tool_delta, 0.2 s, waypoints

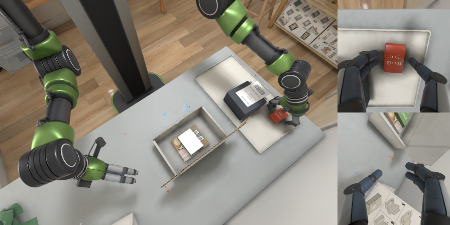R -165 548 20, 63 77 -11, 76 -64 -14, 50, tips 0 -34 145, 12 34 147, -12 33 146. L 429 692 264, 12 99 7, 49 0 -87, 66, tips 0 42 145, 12 -41 147, -12 -41 147. Base. Camera 1497, -6 92 38, 100 6 0

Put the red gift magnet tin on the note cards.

R500500500500500500501t500500500i500499499m500501500 L500500500501500500477t500489500i500512500m500512500 B500500500
